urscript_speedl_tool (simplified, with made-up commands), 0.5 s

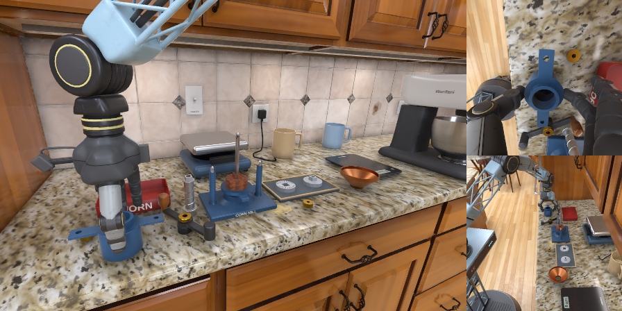R -210 264 370, 0 100 0, -37 0 93, 67, tips 0 -47 175, 30 95 176, 0 44 178, -30 95 176. Camera 1234, 0 31 95, 100 -2 0

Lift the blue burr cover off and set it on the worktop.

speedl(in_tool([0.000, 0.001, 0.005, 0.00, 0.00, 0.00]), a=5)
rq_move(139)
set_thumb([0.000, -0.047, 0.008])
set_index([0.000, 0.000, 0.000])
set_middle([0.000, 0.071, 0.018])
set_ring([0.000, 0.000, 0.000])
